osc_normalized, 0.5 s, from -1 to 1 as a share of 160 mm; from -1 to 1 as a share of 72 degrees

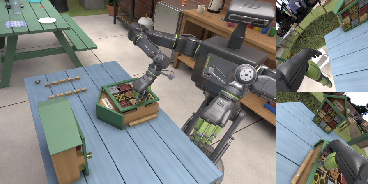R 438 -195 134, 1 0 -100, 98 -19 1, 6, tips 10 31 123, 17 61 125, 7 44 73, -10 41 65, -22 39 59. L 501 164 266, 0 0 -100, -100 0 0, 96, tips 15 12 123, 21 -106 124, 4 -106 125, -13 -107 122, -28 -104 102. Base. Camera 1025 322 771, -59 -54 -60, -72 69 8

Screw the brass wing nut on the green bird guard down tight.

[-0.003, -0.015, 0.111, 0.004, 0.004, 0.148, 0.68, 0.013, -0.009, 0.004, -0.009, 0.018, 0.005, 0.000, 0.000, 0.000, 0.000, 0.000, 0.007, 0.000, 0.000, 0.000, -0.001, -0.007, 0.002, 0.000, 0.000, 0.000, -1.00, 0.000, 0.000, 0.000, 0.000, 0.000, 0.000, 0.000, 0.000, 0.000, 0.000, 0.000, 0.000, 0.000, 0.000, 0.000, 0.000, 0.001, 0.000]
